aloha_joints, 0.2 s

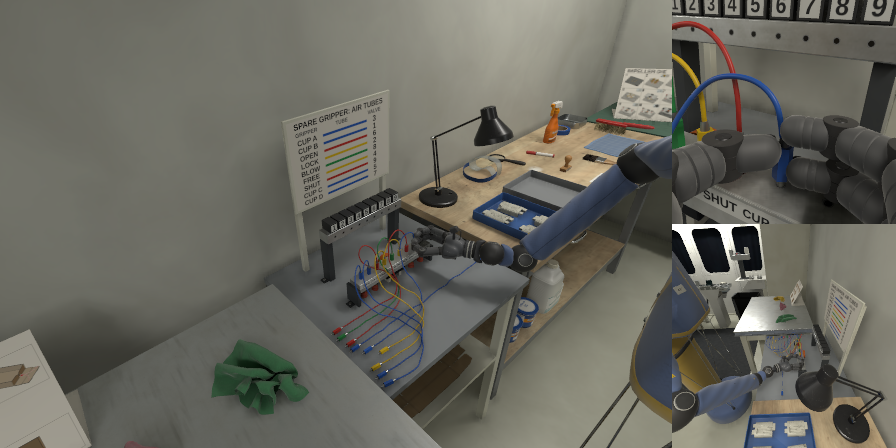R joints 46 50 -102 94 52 -14 149, 848 -262 118, 94 33 -4, 33 -94 2, 1, tips 0 -14 159, 15 7 161, -15 13 161. Torso joints 937. Base. Camera 176 684 941, 63 -55 -54, -69 -72 -7
[0.803, 0.876, -1.776, 1.633, 0.902, -0.239, 2.597, 0.01, 0.000, -0.014, 0.159, 0.015, 0.007, 0.161, -0.015, 0.013, 0.161, 0.937, 0.000, 0.000, 0.000]

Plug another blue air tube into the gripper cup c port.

[0.795, 0.870, -1.774, 1.620, 0.903, -0.234, 2.599, 0.00, 0.000, 0.000, 0.150, 0.015, -0.004, 0.154, -0.015, 0.001, 0.154, 0.937, 0.000, 0.000, 0.000]
